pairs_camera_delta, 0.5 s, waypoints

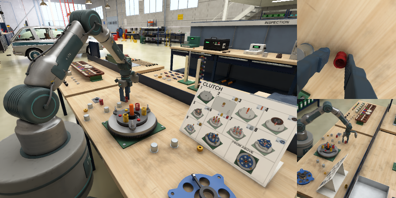R -158 -6 1136, 1 91 42, 51 -36 78, 40. Base. Camera 494, -1 -91 -42

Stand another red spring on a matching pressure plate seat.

position x=+1 y=+0 z=+0 rotation rx=+0.3 ry=+0.1 rz=-0.2 grip=-40 | base forward=+0 left=+0 turn_left=+0.0
